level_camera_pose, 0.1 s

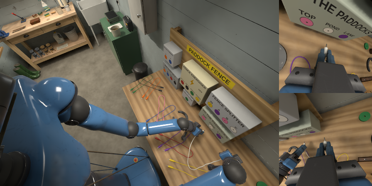R 362 828 90, 37 86 34, 41 18 -89, 11. L 292 948 263, 64 76 -1, 39 -34 -85, 11. Base. Camera 1024, -13 83 55, 99 15 0
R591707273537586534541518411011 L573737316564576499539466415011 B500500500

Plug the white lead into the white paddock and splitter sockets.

R591707273537586534541518411000 L578737318564577500540466415000
